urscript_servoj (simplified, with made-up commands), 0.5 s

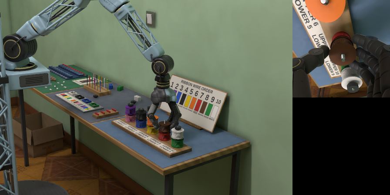R joints 43 49 -5 91 7 38 -41, 575 -538 93, 4 -2 -100, 98 -20 4, 53, tips 0 -37 176, 30 29 177, 0 40 179, -30 28 177. Torso joints 523. Base. Camera -384 -2140 821, 45 84 -31, 88 -47 1
servoj([0.7533, 0.8572, -0.0844, 1.5895, 0.1251, 0.6616, -0.7070])
rq_move(166)
set_thumb([0.000, -0.037, 0.176])
set_index([0.030, 0.029, 0.177])
set_middle([0.000, 0.040, 0.179])
set_ring([-0.030, 0.028, 0.177])
set_torso([0.523])
set_base([0.000, 0.000, 0.0000])

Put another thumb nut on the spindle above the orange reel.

servoj([0.7106, 0.7495, -0.0930, 1.6758, 0.1185, 0.6822, -0.6705])
rq_move(145)
set_thumb([0.000, -0.045, 0.176])
set_index([0.030, 0.042, 0.178])
set_middle([0.000, 0.044, 0.178])
set_ring([-0.030, 0.042, 0.178])
set_base([0.000, 0.000, -0.0002])
